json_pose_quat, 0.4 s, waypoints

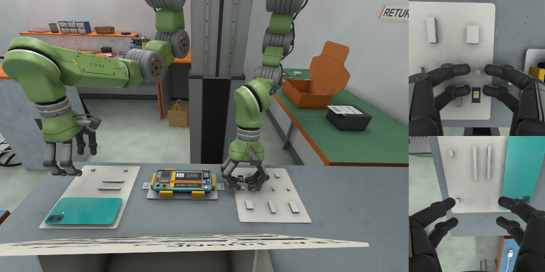R 476 -394 84, 0 0 -100, 100 0 0, 64, tips 18 -40 142, 18 40 142, -18 40 142, -18 -40 142. L 485 52 7, 28 0 -96, 0 -100 0, 18, tips 18 17 131, 18 -17 131, -18 -17 130, -18 17 130. Base. Camera 861 -71 440, -82 2 -57, 0 100 3
{"right": {"position": [0.476, -0.394, 0.084], "rotation": [0.000, -0.706, -0.708, -0.001], "gripper": 0.064, "thumb": [0.018, -0.040, 0.142], "index": [0.018, 0.040, 0.142], "middle": [-0.018, 0.040, 0.142], "ring": [-0.018, -0.040, 0.142]}, "left": {"position": [0.485, 0.052, 0.007], "rotation": [0.001, 0.990, -0.002, 0.140], "gripper": 0.018, "thumb": [0.018, 0.017, 0.131], "index": [0.018, -0.017, 0.131], "middle": [-0.018, -0.017, 0.130], "ring": [-0.018, 0.017, 0.130]}, "base": [0.000, 0.000, 0.000]}

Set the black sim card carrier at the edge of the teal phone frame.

{"right": {"position": [0.476, -0.394, 0.083], "ring": [-0.018, -0.041, 0.142]}, "left": {"position": [0.485, 0.053, 0.005], "gripper": 0.006, "thumb": [0.018, 0.011, 0.131], "index": [0.018, -0.011, 0.131], "middle": [-0.018, -0.012, 0.130], "ring": [-0.018, 0.012, 0.130]}}
